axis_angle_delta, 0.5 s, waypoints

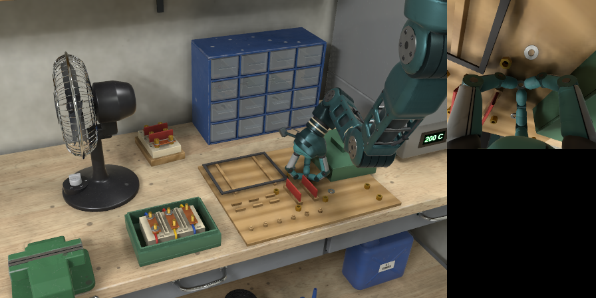R 393 -277 8, 0 0 -100, -56 -83 0, 14, tips 0 -17 136, 13 7 136, -13 7 136. Base. Camera -69 836 833, 48 -70 -53, -82 -57 2

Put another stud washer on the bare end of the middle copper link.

position: 0.0 0.0 1.4; gripper: 0.0; thumb: 0.0 0.3 -0.2; index: -0.6 -0.3 -0.4; middle: 0.5 -0.3 -0.3
base: 0.0 0.0 0.0
